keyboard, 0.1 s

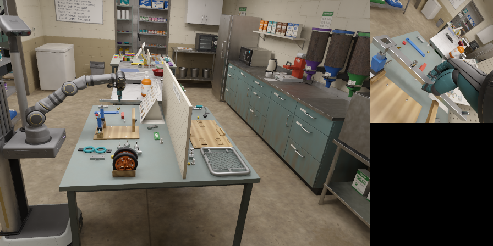R -418 607 1805, 0 100 0, -17 0 99, 11, tips 14 26 105, 18 49 106, 3 50 105. Base. Camera 831, 3 38 92, 100 -8 0

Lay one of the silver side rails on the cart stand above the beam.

> d1 f2 x11
